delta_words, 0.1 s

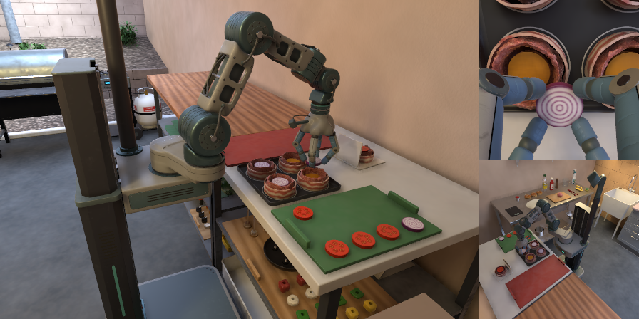R 253 453 945, 1 100 0, 37 0 93, 47, tips 0 -32 157, 33 0 157, 0 34 157, -33 0 157. Base. Camera 527, 0 44 90, 100 -1 0

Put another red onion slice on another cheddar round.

R left 33 away 39 tipaway 0 close 15t500505498i492500497m500491497r508500497 B500500500
